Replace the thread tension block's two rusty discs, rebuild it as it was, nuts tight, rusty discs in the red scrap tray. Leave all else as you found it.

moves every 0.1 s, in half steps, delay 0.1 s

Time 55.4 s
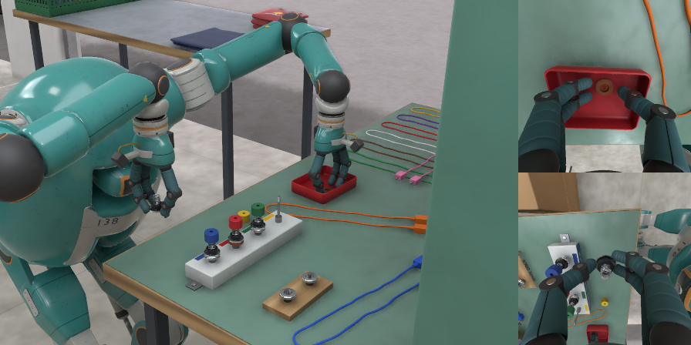C525 R451647523500600500424500565021t500480645i512518646m488519646e411598461 L539672596500600500431500428036t500527645i512474647m488474647e520601667

L500478500
L500470500
L500464498t500502500i500498500m500499500
L496458478
L492456455
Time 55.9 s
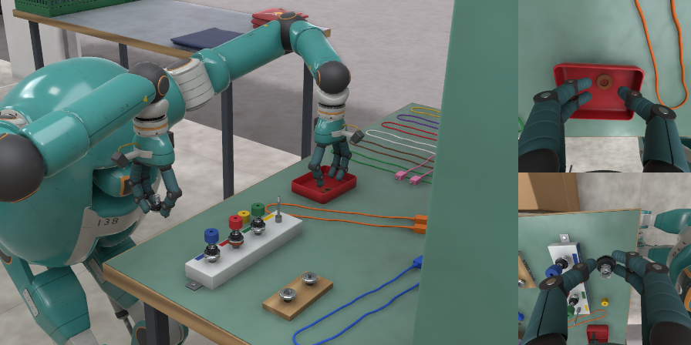C525 R451647523500600500424500565021t500480645i512518646m488519646e411598461 L539666595500600500431500428037t500528645i512474647m488473647e520601668

L486472423500500500500m500499500
L481490400500498500500
L479500390
L479500390e535476394
L477500390498498500500
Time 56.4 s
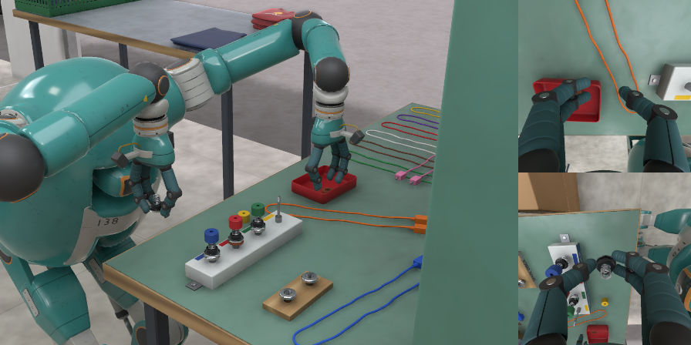C525 R451647523500600500424500565021t500480645i512518646m488519646e411598461 L535660574500600500431500427040t500529645i512472647m488472647e530596649

L479498388
L479498390500498498500
L479500390500498498500
L479500390498498500500e495494389
L479500390498498500500e486492391
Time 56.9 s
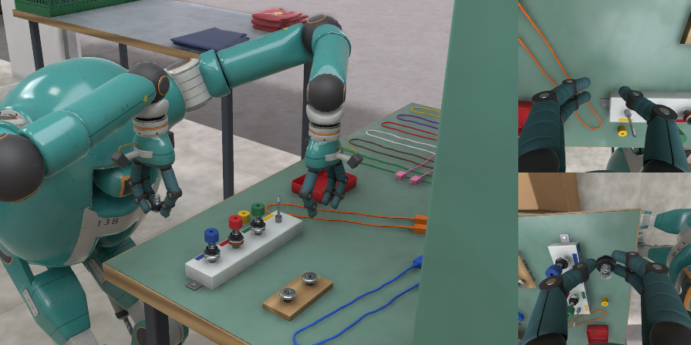C525 R451647523500600500424500565021t500480645i512518646m488519646e411598461 L530660547500600500432501426040t500529645i512472647m488472647e535592618

L479498390
L479498390500498500500
L480500394
L482500404498498498500
L486500423498498498500
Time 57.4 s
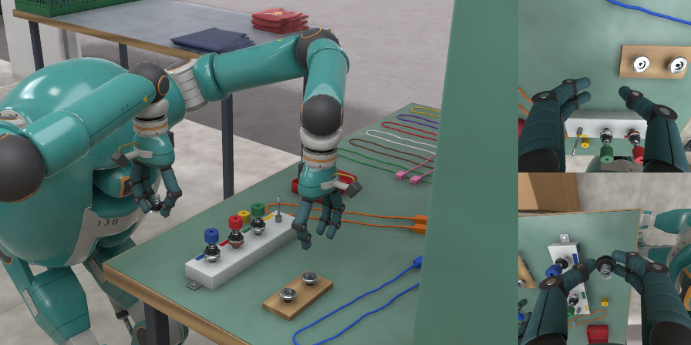C525 R451647523500600500424500565021t500480645i512518646m488519646e411598461 L523660514500600501434500425040t500529645i512472647m488472647e529593588

L490500445
L494500471
hold
hold
hold
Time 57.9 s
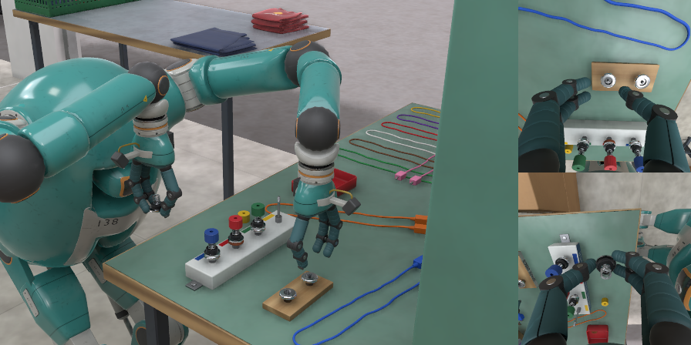C525 R451647523500600500424500565021t500480645i512518646m488519646e411598461 L521660501500600500434500424040t500529645i512472647m488472647e523596576

hold
L495518493
L489536486
L492546489
L499540496
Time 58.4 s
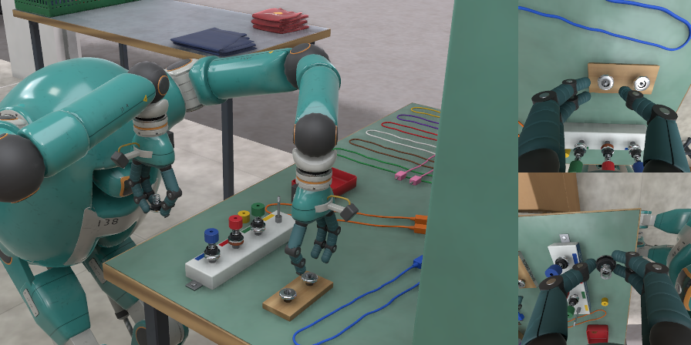C525 R451647523500600500424500565021t500480645i512518646m488519646e411598461 L520664500500600500434500425040t500529645i512472647m488472647e523597575

L500524500
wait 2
L500500500
Lt500497500i500503500m500503500
L500502500t500496499i500503499
L500504500t500497500i500503500m500503500
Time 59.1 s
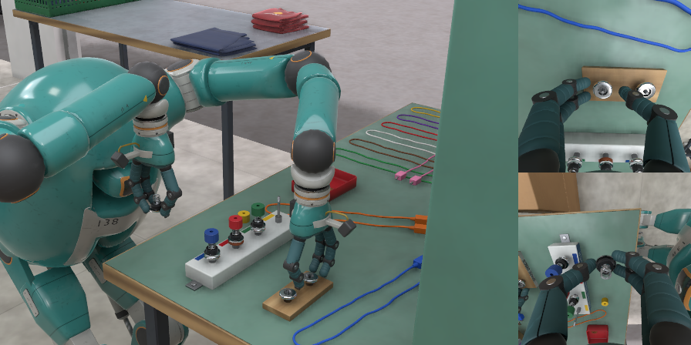C525 R451647523500600500424500565021t500480645i512518646m488519646e411598461 L519670499500600500434500425040t500529645i512472647m488472647e523600574

Lt500490500i500510500m500510500
Lt500498500i500502500m500502500
Lt500493499i500505499m500505499
Lt500495500i500505500m500505500
Lt500496500i500504500m500505500
